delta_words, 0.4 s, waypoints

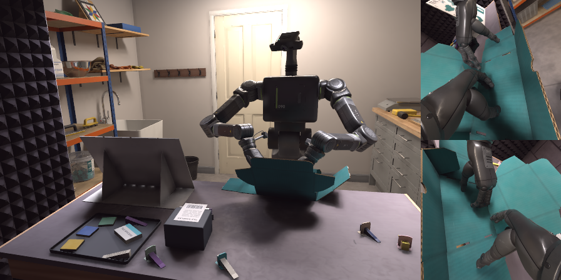R 192 474 1154, 0 100 0, 44 0 -90, 96, tips 15 -12 123, 24 103 125, 6 105 125, -10 41 66, -21 39 59. L 328 497 1119, 0 100 -1, 100 0 8, 49, tips 15 -15 124, 23 -77 125, 6 -82 125, -10 -41 64, -21 -39 58. Base. Camera 1414, -1 24 97, 100 4 0

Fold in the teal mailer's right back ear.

R left 38 up 8 away 20 ccw 2t500500500i500503499m500502500r500500500l500500500 L right 3 down 14 away 2 tipaway 0 open 5t500503501i500495501m500500500r500500500l500500499 B500500500
